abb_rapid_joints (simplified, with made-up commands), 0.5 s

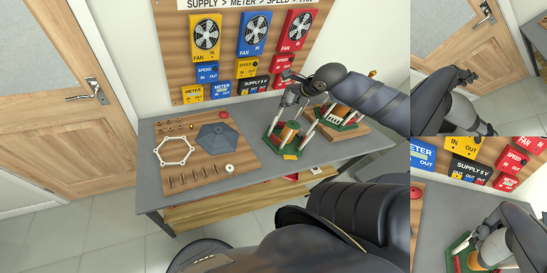R joints 119 101 -114 114 62 -67 57, 448 -525 201, 9 11 -99, 81 -59 0, 0, tips 24 47 82, 16 53 126, 6 44 80, -10 40 70, -23 38 63. L joints 90 87 -64 131 82 -83 44, 421 340 312, 0 0 -100, -100 0 0, 96, tips 15 12 123, 21 -106 124, 4 -106 125, -13 -107 122, -28 -104 102. Torso joints 709. Base. Camera 121 -32 597, 59 -27 -76, -41 -91 0
T_ROB_R: MoveAbsJ [118.9,101.2,-114.3,114.2,61.5,-67.1,56.8], v10, fine, tool0;
T_ROB_R: g_MoveTo 0.0;
T_ROB_R: Set_thumb [23.9,46.5,82.4];
T_ROB_R: Set_index [16.4,52.8,126.0];
T_ROB_R: Set_middle [6.1,43.6,79.6];
T_ROB_R: Set_ring [-10.1,39.8,70.4];
T_ROB_R: Set_little [-22.9,37.7,63.2];
T_ROB_L: MoveAbsJ [90.4,87.3,-64.2,131.0,81.6,-83.0,44.0], v10, fine, tool0;
T_ROB_L: g_MoveTo 96.0;
T_ROB_L: Set_thumb [15.1,12.0,123.1];
T_ROB_L: Set_index [21.1,-105.7,124.2];
T_ROB_L: Set_middle [4.0,-106.3,125.3];
T_ROB_L: Set_ring [-12.5,-106.8,121.6];
T_ROB_L: Set_little [-28.1,-104.4,102.2];
Set_torso [709.4];
Set_base [0.0,0.0,0.0];

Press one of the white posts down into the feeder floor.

T_ROB_R: MoveAbsJ [116.7,104.0,-116.6,121.0,46.5,-64.2,66.5], v60, fine, tool0;
T_ROB_R: Set_thumb [22.2,43.6,80.7];
T_ROB_R: Set_index [16.9,47.6,124.4];
T_ROB_R: Set_middle [6.2,42.9,74.6];
T_ROB_R: Set_ring [-10.3,39.1,67.1];
T_ROB_R: Set_little [-21.9,38.7,59.2];
Set_base [-0.2,0.0,0.0];
